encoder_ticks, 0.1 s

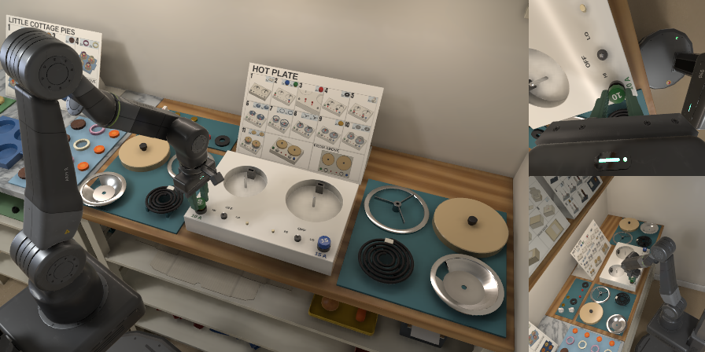R joints 3 26 106 0 48 86, 431 -85 106, 0 0 -100, -100 -2 0, 29. Torso joints 480. Base. Camera -101 -733 1019, 55 44 -71, 62 -79 -1
2083,2342,3260,2049,2591,3025,29,480,0,0,2048

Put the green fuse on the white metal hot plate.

2084,2342,3260,2050,2591,3332,20,480,0,0,2048
